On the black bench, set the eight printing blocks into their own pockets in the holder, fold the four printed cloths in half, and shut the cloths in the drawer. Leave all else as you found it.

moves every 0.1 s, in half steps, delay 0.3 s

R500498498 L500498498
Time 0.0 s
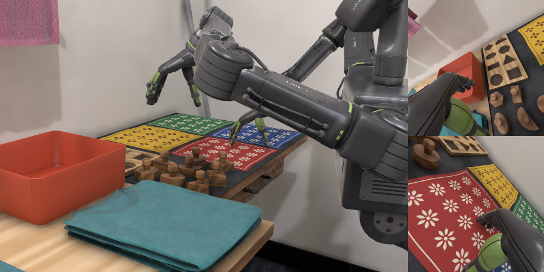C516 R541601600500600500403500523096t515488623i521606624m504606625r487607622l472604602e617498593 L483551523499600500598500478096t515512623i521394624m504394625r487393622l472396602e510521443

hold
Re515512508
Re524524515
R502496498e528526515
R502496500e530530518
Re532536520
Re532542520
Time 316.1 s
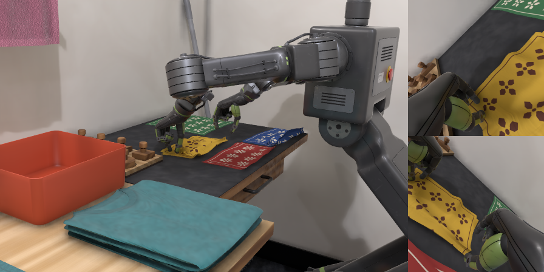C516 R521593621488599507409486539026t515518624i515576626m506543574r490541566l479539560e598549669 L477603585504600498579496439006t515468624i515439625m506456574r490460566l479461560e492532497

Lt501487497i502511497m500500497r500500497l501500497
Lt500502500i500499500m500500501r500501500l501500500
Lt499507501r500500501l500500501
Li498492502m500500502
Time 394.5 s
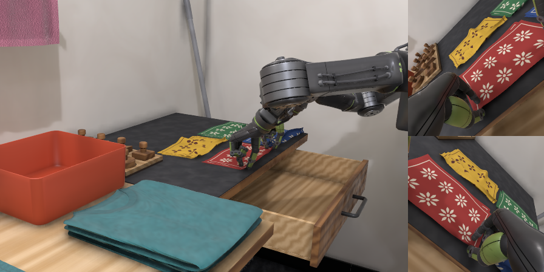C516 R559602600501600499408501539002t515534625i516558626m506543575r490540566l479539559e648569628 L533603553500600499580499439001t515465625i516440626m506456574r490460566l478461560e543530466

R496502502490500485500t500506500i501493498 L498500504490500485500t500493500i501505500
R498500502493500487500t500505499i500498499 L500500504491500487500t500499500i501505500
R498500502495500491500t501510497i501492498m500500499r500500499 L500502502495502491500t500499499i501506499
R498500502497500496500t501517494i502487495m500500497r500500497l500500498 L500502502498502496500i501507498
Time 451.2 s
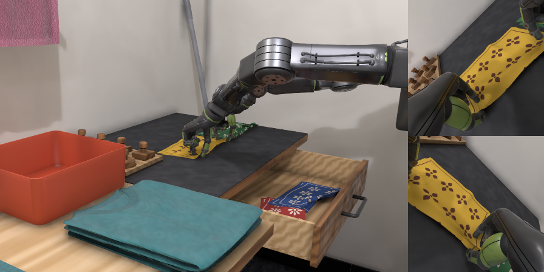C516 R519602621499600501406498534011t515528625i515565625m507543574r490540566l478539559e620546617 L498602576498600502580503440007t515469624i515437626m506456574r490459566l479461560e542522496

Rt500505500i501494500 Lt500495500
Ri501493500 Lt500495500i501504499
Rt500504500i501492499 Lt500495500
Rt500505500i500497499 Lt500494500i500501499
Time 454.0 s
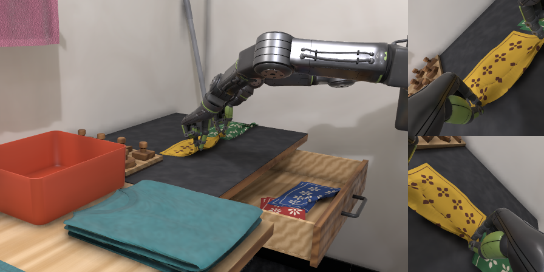C516 R519596621503600499406503534000t516543625i516557625m507545563r490542556l478542551e618542617 L498596576502600498580497440000t515460625i516446626m506455563r490457556l478458551e542518495

hold
R504484497 L504486497500500498500
R507470493498500498500 L507472493498500498500
R511456489497500496500 L509458489497500496500e503470492
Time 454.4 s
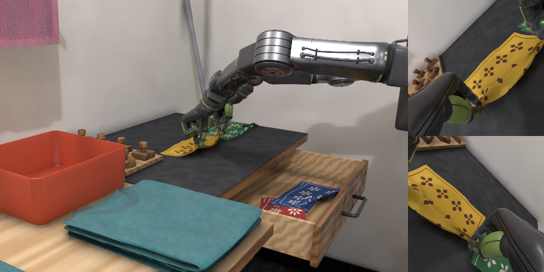C516 R519594621503600498406504533000t516543625i516557625m507545563r490543556l478542551e618542617 L498595576503600498580496440000t515460625i516446626m506455563r490457556l478458551e542517495

R514450486497500496500 L512450485497500496500e501470488
R516444482498502496500 L514444482497500496500e500472480
R519444476497502494500 L517446478497502494500e500472480
R524448471497500494500 L519448476497502494500e501476476
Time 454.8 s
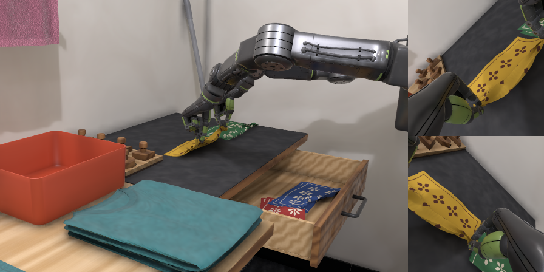C516 R520588619506600497406506533000t516543625i516557625m507545563r490543556l478542551e618540618 L499588574506600497580494440000t515460625i516446626m506455563r490457556l478458551e542514494

R526454467497500494500 L522454470497502494500e502478470
R531460463497502494500 L526458465497502494500
R533466462497502496500 L529464461497502494500
R533468458497502496500 L531466459497502496500
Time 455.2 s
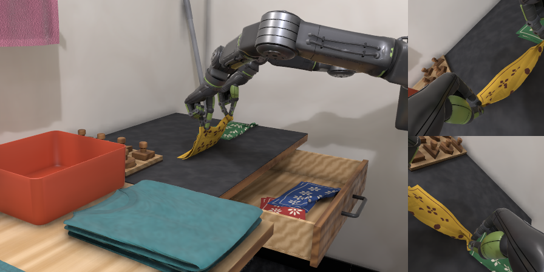C516 R525577613510599495407511534000t516543625i516557625m507545563r490543556l478542551e619534621 L502577569510599494579489439000t515460625i516446626m506455563r490457556l478458551e542507488

R535470458497500494500 L533470460497502496500
R537474458497500494500e503488506 L533474458497502494500
R537478456497502494500e505488507 L535478458497502494500
R540484454497502496500 L537482458497502496500
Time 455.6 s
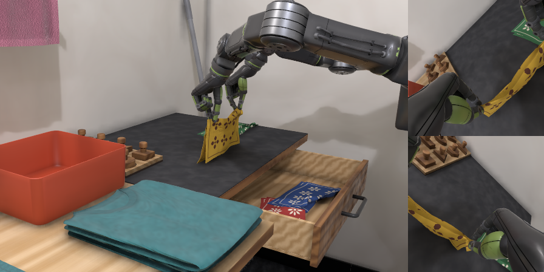C516 R532569604513599493408515535000t516543625i516557625m507545563r490543556l478542551e621532623 L509570560513599492577485438000t515460625i516446626m506455563r490457556l478458551e543502478

R542490455497500496500 L537488456497502496500
R541496457 L539494456497500496500
R541498457498500496500 L541498457
R544500455497500496500 L541502457498500496500
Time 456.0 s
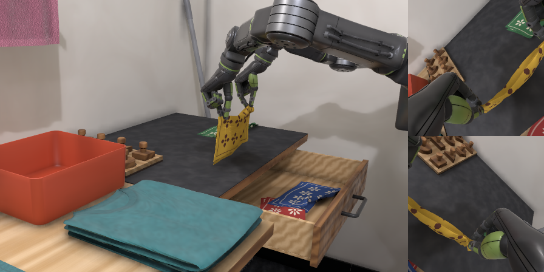C516 R540566594517598491408519536000t516542625i516557625m507545563r490543556l478542551e622530625 L516566551517598490576480438000t515460625i516446626m506455563r490457556l478458551e545500468

R544500455 L539502456497500496500e513500461
R543502457498498496500 L541502459e513502461
R543502459498500496500 L541500461498500498500e515502459
R539500460497500496500 L537500462498500496500e514506463
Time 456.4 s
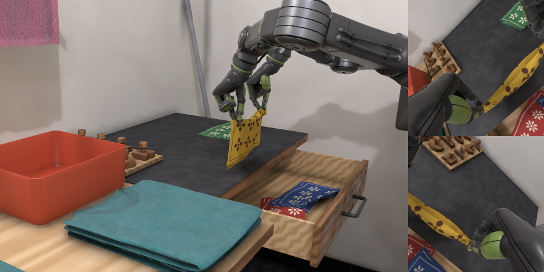C516 R549566584519598489409522535000t516542625i516557625m507545563r490543556l478542551e623532626 L525566541520597489575477438000t515460625i516446626m506455563r490457556l478458551e548500458

R534500466 L532500468
R525500473 L525498475498500498500
R520500482 L518498482
R511500491 L511498491
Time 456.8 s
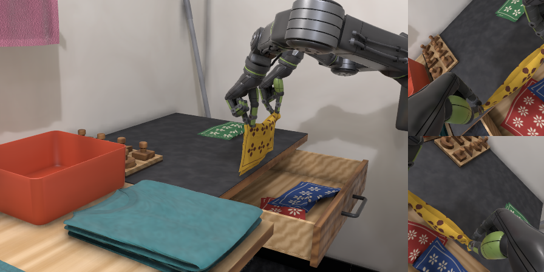C516 R558567576521597488410524535000t516542625i516557625m507545563r490543556l478542551e623534626 L533567532522597488575475438000t515460625i516446626m506455563r490457556l478458551e551501449

R504498498498500498500
hold
R502498500500500500500
hold
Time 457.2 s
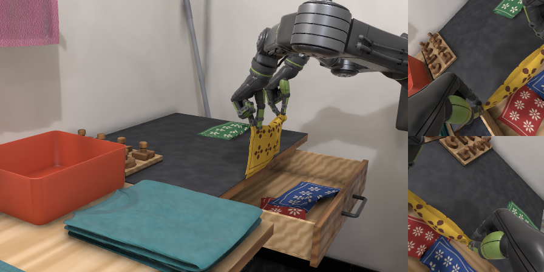C516 R561567572522597488410525535000t516542625i516557625m507545563r490543556l478542551e623535626 L536567529523597487575474438000t515460625i516446626m506455563r490457556l478458551e553502444

hold
hold
hold
hold
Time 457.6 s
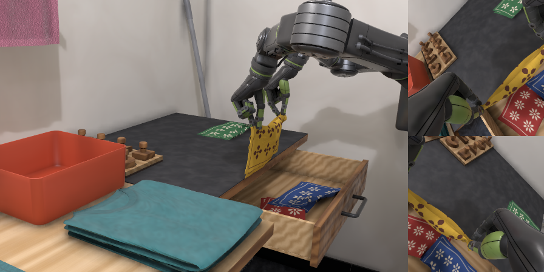C516 R561567572522597487410526535000t516542625i516557625m507545563r490543556l478542551e623535625 L536567529523597487575474438000t515460625i516446626m506455563r490457556l478458551e553502444

hold
hold
hold
hold
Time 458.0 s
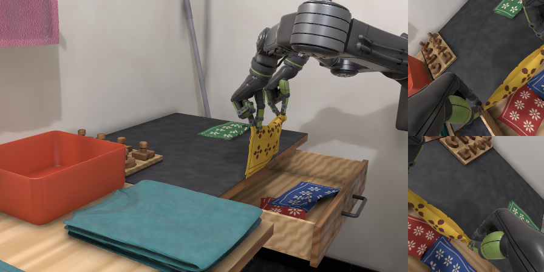C516 R561567572522597487410525535000t516542625i516557625m507545563r490543556l478542551e623535625 L536567529523597487575474438000t515460625i516446626m506455563r490457556l478458551e553502444

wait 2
R504512500 L502512500
R504526500e506512503 L502528500
R502542500e508518503 L504542500
R502552500e508524501 L504550500
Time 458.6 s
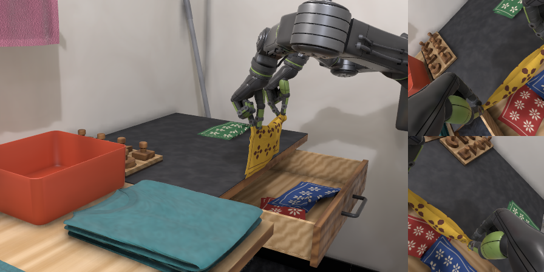C516 R561567572522597487410525535000t516542625i516557625m507545563r490543556l478542551e623535625 L536567529523597487574474438000t515460625i516446626m506455563r490457556l478458551e553502444

R504560500 L504558500500500500500
R504560500 L502560500e489534507
R504562500 L502560500e489538507
R502562500 L502562500e491530511
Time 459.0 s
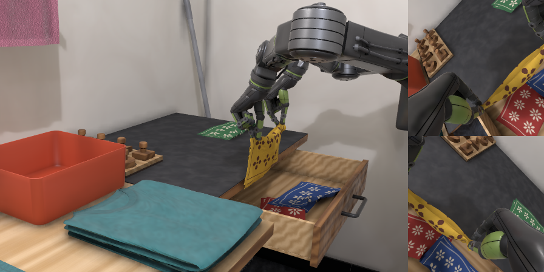C516 R561576572523597487410526535000t516542625i516557625m507545563r490543556l478542551e624539626 L536576529523596487574474439000t515460625i516446626m506455563r490457556l478458551e551505445

R502556500 L504556500
R504548500 L504546500
R504534500 L502534500
R504526500 L502526498
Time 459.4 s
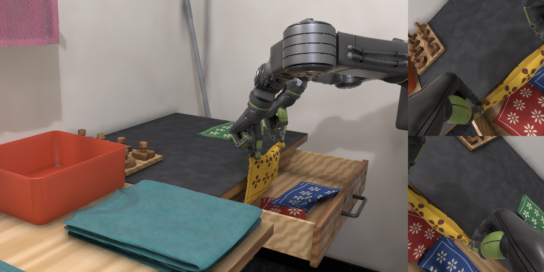C516 R561590572523597487410526534000t516542625i516557625m507545563r490543556l478542551e627546625 L536590529523596487574474439000t515460625i516446626m506455563r490457556l478458551e549512448

R508516497 L508516497
R513510493 L515510494
R519510490 L521510490e503518488
R526514487 L524514487e506526485
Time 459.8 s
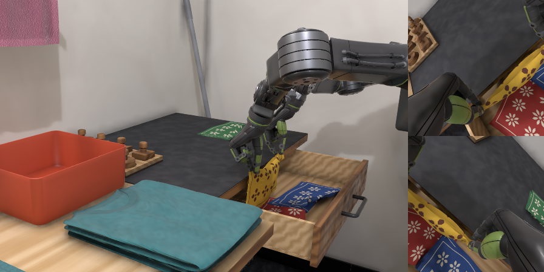C516 R561599572522597487410526534000t516542625i516557625m507545563r490543556l478542551e628551625 L536599529523596487574474439000t515460625i516446626m506455563r490457556l478458551e548515449

R528520483 L528520485e506520485
R530528483 L528526483e503512490
R528526485 L530526485e503512492
R528528485 L528528487
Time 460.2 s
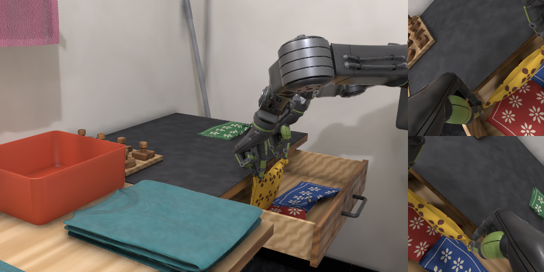C516 R565602570522597487410525534000t516542625i516557625m507545563r490543556l478542551e630553625 L540602527523596487574474438000t515460625i516446626m506455563r490457556l478458551e549519447

R530532485 L530530483
R530526483 L530526483
R530528483e506514497 L530528483
R530528485 L528528485
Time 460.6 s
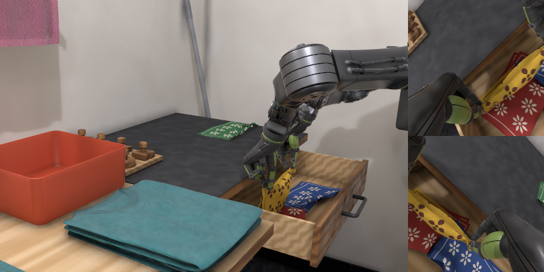C516 R571609566522597487410525534000t516542625i516557625m507545563r490543556l478542551e632557624 L546609523523596487574474438000t515460625i516446626m506455563r490457556l478458551e549522445

R528528485 L528528485e507526489
R528528483 L528526485
R528528483 L530528483
R528528485 L530528483
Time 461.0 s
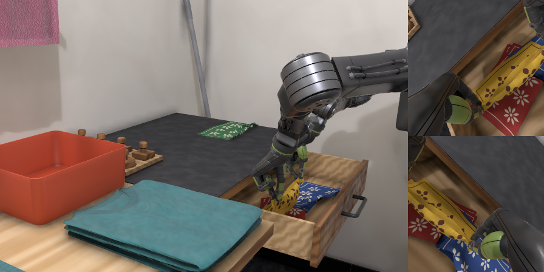C516 R577615563522597487410525534000t516542625i516557625m507545563r490543556l478542551e634561624 L552615519523596487574474438000t515460625i516446626m506455563r490457556l478458551e550526444

R530528485 L528528485
R530528483 L528528485
R528528485 L530528485e512528487
R528528485 L528526485
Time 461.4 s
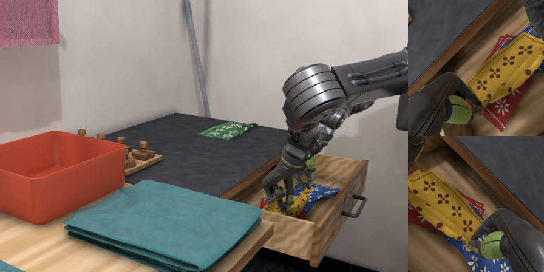C516 R583622559522597487410525534000t516542625i516557625m507545563r490543556l478542551e637566622 L558622516523596487574474438000t515460625i516446626m506455563r490457556l478458551e552531442

R526526485 L526524485
R524522487 L522522488
R517516492 L519516492
R513512493 L513510493
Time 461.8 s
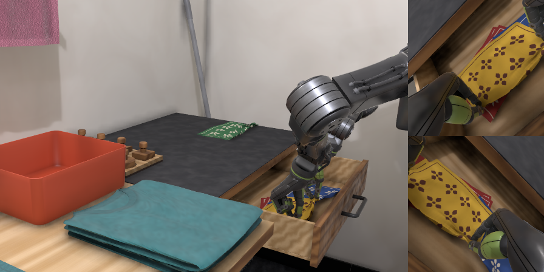C516 R588628556522597487410525534000t516542625i516557625m507545563r490543556l478542551e640570621 L564629513523596486574474438000t515460625i516446626m506455563r490457556l478458551e554536440

R508506497 L508504497
hold
L502498500
hold
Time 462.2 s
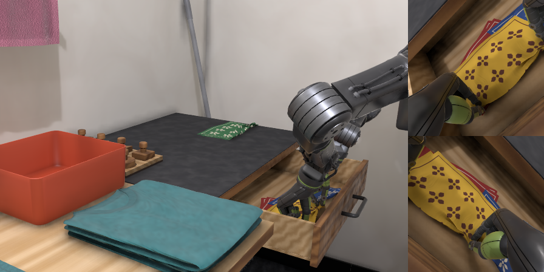C516 R592633554522597487410525534000t516542625i516557625m507545563r490543556l478542551e642573619 L568633510523596486574474438000t515460625i516446626m506455563r490457556l478458551e554539440

hold
hold
hold
R500498502
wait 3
Rt501515494i503485494m500500501r499500501 Lt501483493i503519492m500500501l500500501
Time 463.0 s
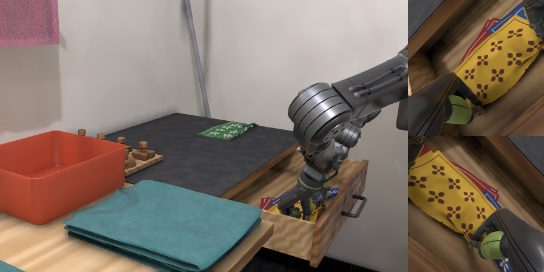C516 R592633554522597487410525534000t516542625i516557625m507545563r490543556l478542551e642573619 L568633510523596487574474438000t515460625i516446626m506455563r490457556l478458551e554539440

Rt500502498i501496498m500498503r500499504l500499501 Lt501496497i501506497m500501505r500501504l500500503
Rt499488500i499508500m499500506r500498508l500499504 Lt499509499i497491499m500501509r500503508l500501505
Rt499483500i498512500m499499506r500499506l501498505 Lt498514500i496486499m500499507r500502505l501502504
Rt499483500i498513501r500499503 Lt499516500i497485499m500500506l501501503
Rt500491500i499506500m500500502r500500502l500500502 Lt500508500i499492500m500500502r500500502l500500502
Rm500500502r500500502l500500502 Li499498500m500500501r500501503l500500502
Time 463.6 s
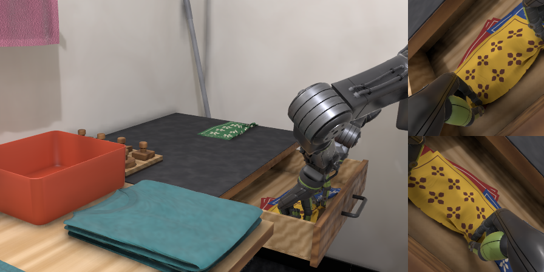C516 R592633554522597487410525534000t516540624i516557625m507544566r490541560l478541552e642573619 L568633510523596487574474438000t516461624i517445626m506456568r490459560l478459554e554539440

Rm500500502r500500502 Lm500501501r500500502
R502496500m500500502l500500502 Li500501500r500500502
Rm500500502r500499501 L502496500l500500501
R502494502m500500502l500500501e492494501 L502494500
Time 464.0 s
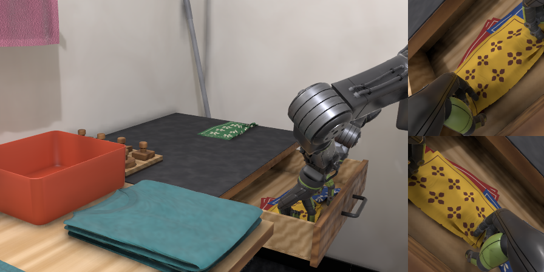C516 R592633554522597487410525534017t515524624i515569625m506544571r490541564l478540557e642573619 L568633510523596486574474438016t515475624i515431625m507456573r490460564l478460557e554539440

R502492502m500500502 L500492500l501501501
R500490500 L500488502
R500486500l501499501 L500484502
R500478502 L500478502
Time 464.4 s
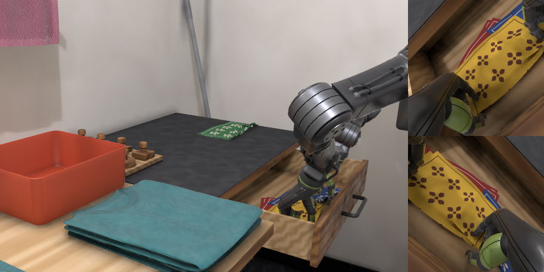C516 R592633554522597487410525534017t515524624i515569625m506543573r490540566l478540559e641572620 L568633510523596487574474438015t515475624i515432625m507457574r490460566l478460558e555539440

R500468504 L500470502
R495458505 L495458505
R491446509 L493446509
R490436515 L490436517
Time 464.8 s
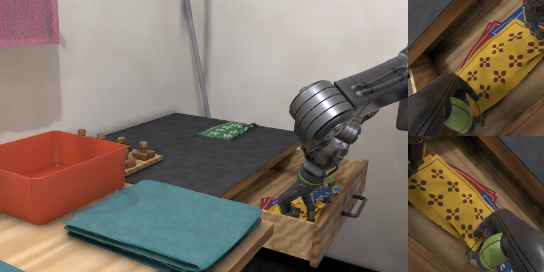C516 R592630554522597487410525534017t515524624i515569625m506543574r490540566l479539560e641571620 L568630510523596486574474438015t515475624i515432625m507457574r490460566l479461559e555537439

R487426525e485460522 L487426525
R482422536e487452527 L482420536
R478420548e494450532 L478418546
R477424554 L477424554e473466537
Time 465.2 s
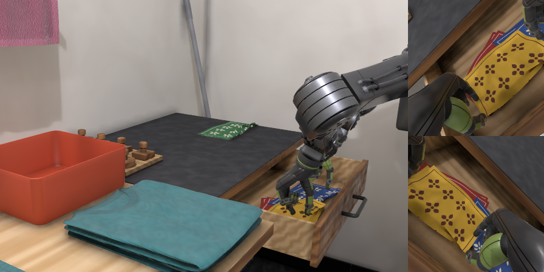C516 R590618556522597487409525534017t515524624i515569625m506543574r490540566l479539560e638567623 L566619512523596487574474439015t515475624i515432625m507457574r490460566l479461559e556533436

R475432559 L475432559
R475442561 L475442561
R477456560 L479458558
R484468548 L484470546
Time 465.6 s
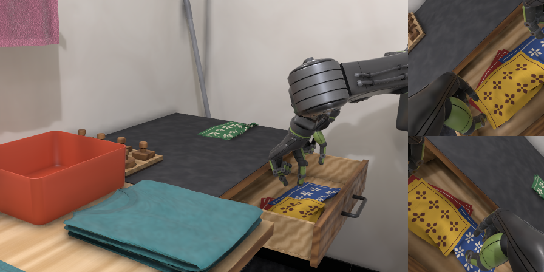C516 R586602565522597487410525534017t515524624i515569625m506543574r490540566l479539560e637556630 L561601522523596487574474438015t515475624i515432625m507457574r490460566l479461559e552526441

R490480533 L492480533
R496490518 L498490520
R501496508 L499496508
R502498502
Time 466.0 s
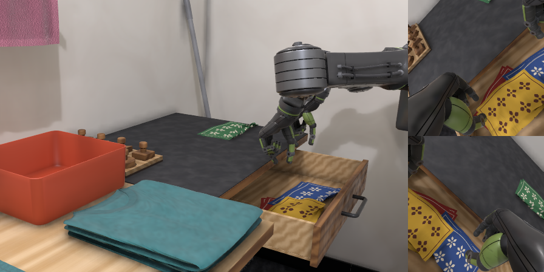C516 R580592578522597487410526534017t515524624i515569625m506543574r490540566l479539560e641549635 L556592534523596487574474439015t515475624i515432625m507457574r490460566l479461559e546522452

hold
hold
hold
B501499500
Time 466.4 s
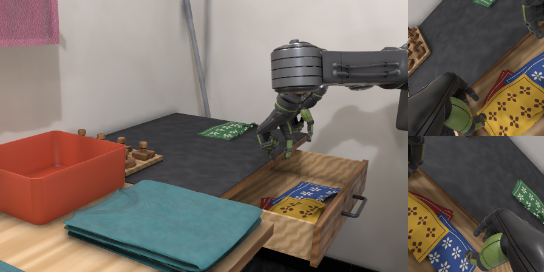C516 R580591580522597487410526534017t515524624i515569625m506543574r490540566l479539560e642548637 L555591537523596487574474439015t515475624i515432625m507457574r490460566l479461559e545521454

B503492497
B508481494
B510475493
B508480494
hold
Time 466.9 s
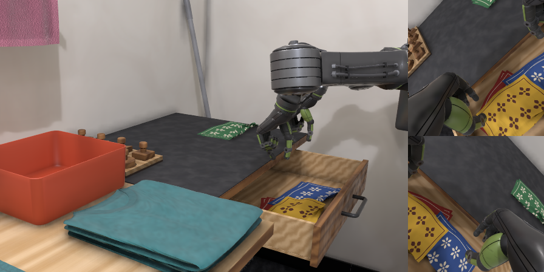C516 R580590582522597488410525535017t515524624i515569625m506543574r490540566l479539560e642548638 L555591539523596487574474438015t515475624i515432625m507457574r490460566l479461559e546521456

hold
hold
hold
hold
